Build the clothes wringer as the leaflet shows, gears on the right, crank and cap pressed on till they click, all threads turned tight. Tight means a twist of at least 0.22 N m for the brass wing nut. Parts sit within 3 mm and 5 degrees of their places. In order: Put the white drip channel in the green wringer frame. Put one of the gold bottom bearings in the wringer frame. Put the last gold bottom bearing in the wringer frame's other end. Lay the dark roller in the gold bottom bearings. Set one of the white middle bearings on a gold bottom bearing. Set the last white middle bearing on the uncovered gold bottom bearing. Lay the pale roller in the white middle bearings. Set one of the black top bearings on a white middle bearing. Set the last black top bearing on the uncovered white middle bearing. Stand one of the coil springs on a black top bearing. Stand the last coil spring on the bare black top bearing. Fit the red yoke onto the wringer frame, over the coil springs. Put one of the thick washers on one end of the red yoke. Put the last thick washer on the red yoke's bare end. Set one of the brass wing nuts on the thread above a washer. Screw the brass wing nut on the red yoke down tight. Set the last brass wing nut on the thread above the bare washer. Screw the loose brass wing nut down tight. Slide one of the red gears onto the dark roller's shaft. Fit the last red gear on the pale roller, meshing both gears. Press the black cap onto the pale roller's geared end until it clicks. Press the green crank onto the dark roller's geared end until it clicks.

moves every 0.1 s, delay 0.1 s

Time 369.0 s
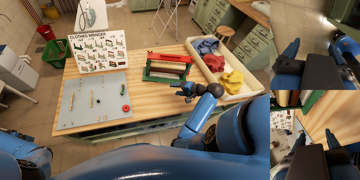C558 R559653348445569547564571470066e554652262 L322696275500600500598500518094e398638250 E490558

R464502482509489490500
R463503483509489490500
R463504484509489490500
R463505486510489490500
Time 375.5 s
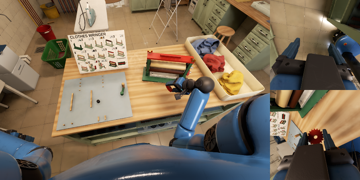C558 R556648351463580548569558457049e553652263 L322696275500600500598500518094e398638250 E490558

R540500520493514510500
R540499520492514509500
R540499520492514509500
R539499520492514510500
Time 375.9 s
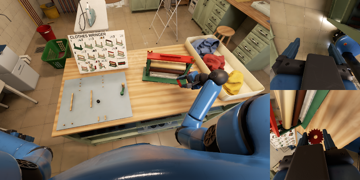C558 R574648360461580546549560437049e562649276 L322696275500600500598500518094e398638250 E490558

R538499519492513509500
R538499519492513509500
R538499519491514509500
R538499520491514509500
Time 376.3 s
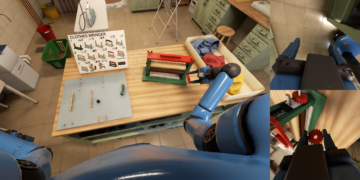C558 R591648369458580544525556421049e573643287 L322696275500600500598500518094e398638250 E490558

R536502524491513509500
R533505529491512509500
R528509535491511509500
R523512539491511508500
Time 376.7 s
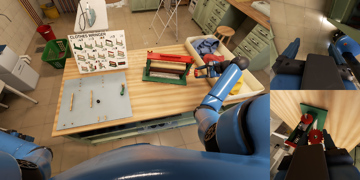C558 R607650381454580540502546411049e585633298 L322696275500600500598500518094e398638250 E490558

R516512537492508506500
R510510531494505505500
R504506518497503502500
hold
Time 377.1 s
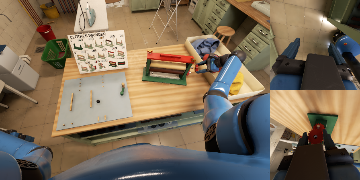C558 R613655396450579536488534407049e593618311 L322696275500600500598500518094e398638250 E490558

R499499500
R499499500500500500500
hold
R500499500
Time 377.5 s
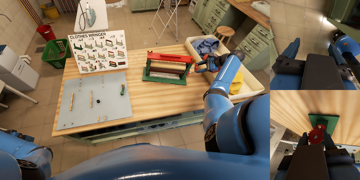C558 R613656397451580536488534407049e594617312 L322696275500600500598500518094e398638251 E490558

hold
hold
hold
R499499498
hold
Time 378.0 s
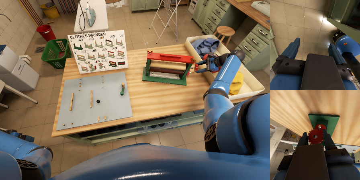C558 R613656397451580536488534407049e594617312 L322696275500600500598500518094e398638250 E490558

hold
hold
R494497500
R488496500501500501500
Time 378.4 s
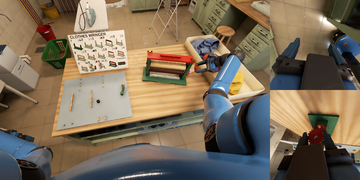C558 R613656396451580536488534407049e593617312 L322696275500600500598500518094e398638250 E490558

R489497500
R493498500
R496499500
R497499500
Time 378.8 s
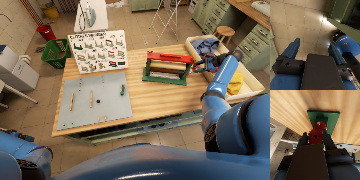C558 R609655397451579536487535407049e591620311 L322696275500600500598500518094e398638250 E490558

R497501500
R497502501
R497502501
R499502501500500501500
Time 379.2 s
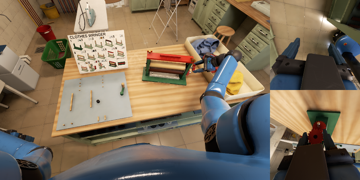C558 R608655397451579536487535407049e590620311 L321696275500600500598500518094e397638250 E490558

R500502501500498506500
R500503501501496511500
R499502501502496513500
R499501501502496512500
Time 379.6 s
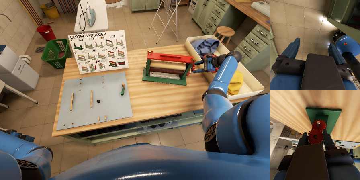C558 R608656397442574535487534407049e594616313 L322696275500600500598500518094e398638251 E490558

R498500501501497507500
R497499500
hold
hold
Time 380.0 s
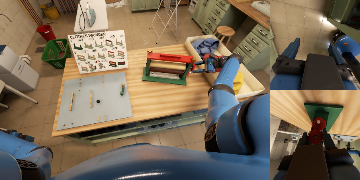C558 R606656397433566533487534407049e597611315 L322696275500600500598500518094e398638250 E490558

hold
hold
R495499500
R490498501
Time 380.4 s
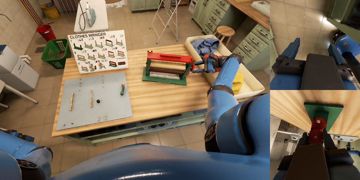C558 R606656397433566534487534407049e597612315 L322696275500600500598500518094e398638250 E490558

R490498501
R494498501
R497499501
hold
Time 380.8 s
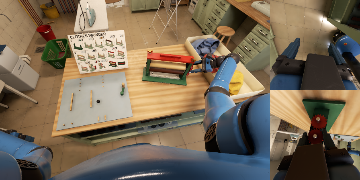C558 R602656398433566533487534407049e594615314 L322696275500600500598500518094e398638250 E490558

hold
hold
R500499500500500500510
R500499500500500500507
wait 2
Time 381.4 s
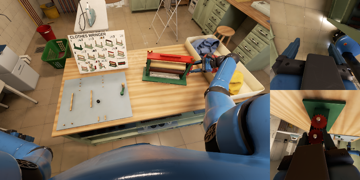C558 R602656398433566533487534407049e594614314 L322696275500600500598500518094e398638250 E490558

R500500499
hold
hold
hold
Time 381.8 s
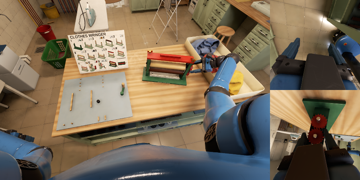C558 R602656398433566533487534407056e594614314 L322696275500600500598500518094e398638250 E490558

hold
hold
R510490495
R520480488501500500500
R518481478505499497500
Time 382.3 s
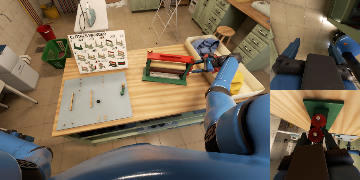C558 R605653396433566534487535407056e595614314 L322696275500600500598500518094e398638250 E490558

R510489469508498495500
R502495462511497493500
R496498459514496491500
R492499458515495491500
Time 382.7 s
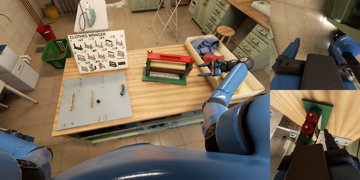C558 R609648382438567541494548413056e594625303 L322696275500600500598500518094e398638250 E490558

R488500460515494491500
R480500464514492492500
R473500468513491493500
R465500473512489493500
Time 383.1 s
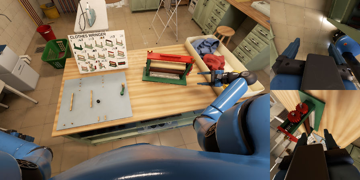C558 R602648366442564550510566426056e584639287 L322696275500600500598500518094e398638251 E490558

R458500477511487493500
R453500480510486493500
R450500482509485493500
R450500483509485494500
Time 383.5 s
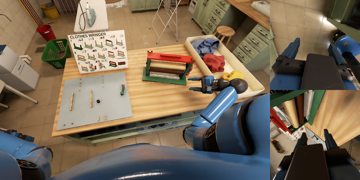C558 R584648355440563550531575442056e571647276 L322696275500600500598500518094e398638250 E490558

R450500484509485494500
R450500484508485493500
R450500483508486493500
R450500483509486493500
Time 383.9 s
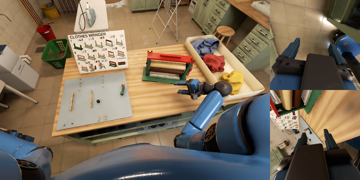C558 R562648348437564544550577461056e560651267 L322696275500600500598500518094e398638250 E490558

R450500483509485493500
R450500483508485493500
R451501483508486493500
R451501484508486493500
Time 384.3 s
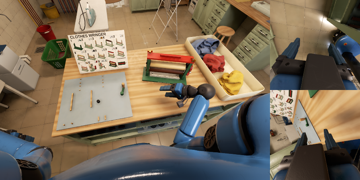C558 R539648340435566539565574483056e551652257 L322696275500600500598500518094e398638251 E490558

R451501486508485493500
R452502488509486493500
R452504490510486493500
R453505493510486493500
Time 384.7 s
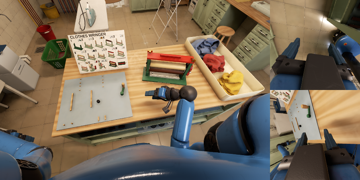C558 R518649334435568534574566508056e549652248 L322696275500600500598500518094e398638250 E490558

R454506495510487493500
R454506498511487494500
R454507500511487494500
R455508502511487494500
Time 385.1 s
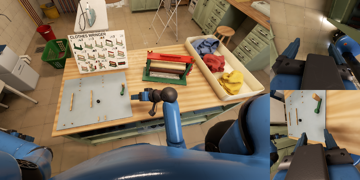C558 R497652332436570532577555534056e552652247 L322696275500600500598500518094e398638251 E490558

R456509504511488494500
R455509505512488494500
R455509505512487494500
R455509505512487494500
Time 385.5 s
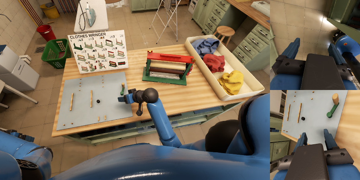C558 R477656333437571532573539556056e551652253 L322696275500600500598500518094e398638250 E490558

R456509505512488494500
R456509505511488494500
R455509505511488494500
R455509505512487494500
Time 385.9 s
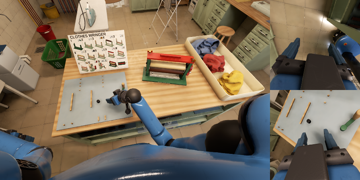C558 R458660335438571533563521575056e544652262 L322696275500600500598500518094e398638250 E490558

R457509504512488494500
R463508504510490495500
R470506503508492496500
R483503502504495498500
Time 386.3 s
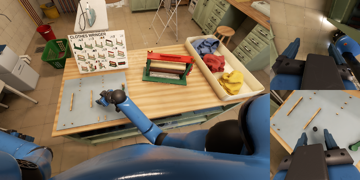C558 R440664337438571534551503586056e535650268 L322696275500600500598500518094e398638250 E490558

hold
hold
hold
hold
